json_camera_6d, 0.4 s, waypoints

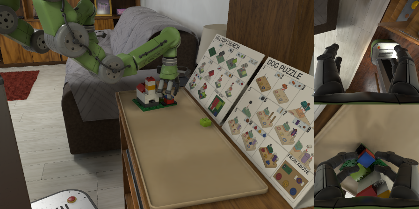R 51 -31 1254, 0 91 42, -36 39 -85, 36, tips 19 -26 130, 18 25 130, -18 25 130, -18 -26 131. L -333 -220 1481, 0 91 41, 56 34 -75, 126, tips 18 74 147, 18 -74 147, -18 -74 147, -18 74 147. Base. Camera 523, 0 -91 -41
{"right": {"position": [0.051, -0.031, 1.254], "rotation": [0.932, 0.156, -0.326, -0.362, 0.391, -0.846], "gripper": 0.036, "thumb": [0.019, -0.026, 0.130], "index": [0.018, 0.025, 0.130], "middle": [-0.018, 0.025, 0.130], "ring": [-0.018, -0.026, 0.131]}, "left": {"position": [-0.333, -0.220, 1.481], "rotation": [0.826, -0.229, 0.515, 0.563, 0.336, -0.755], "gripper": 0.126, "thumb": [0.018, 0.074, 0.147], "index": [0.018, -0.074, 0.147], "middle": [-0.018, -0.074, 0.147], "ring": [-0.018, 0.074, 0.147]}, "base": [0.000, 0.000, 0.000]}

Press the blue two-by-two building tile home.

{"right": {"position": [0.051, -0.061, 1.241], "rotation": [0.932, 0.156, -0.326, -0.361, 0.391, -0.847], "gripper": 0.072, "thumb": [0.019, -0.044, 0.146], "index": [0.018, 0.045, 0.146], "middle": [-0.018, 0.045, 0.146], "ring": [-0.018, -0.045, 0.147]}, "left": {"position": [-0.332, -0.220, 1.481], "rotation": [0.826, -0.229, 0.515, 0.563, 0.336, -0.755], "gripper": 0.126, "thumb": [0.018, 0.074, 0.147], "index": [0.018, -0.074, 0.147], "middle": [-0.018, -0.074, 0.147], "ring": [-0.018, 0.074, 0.147]}, "base": [0.000, 0.000, 0.000]}
